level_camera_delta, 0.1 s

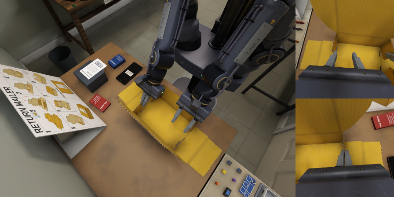R -29 587 287, -33 87 -36, -73 0 68, 3. L 118 551 175, -40 81 -43, -73 0 68, 48. Base. Camera 643, -1 88 47, 100 2 0

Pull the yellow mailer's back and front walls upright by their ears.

R501506499502500499502 L535497491497500503500 B500500500
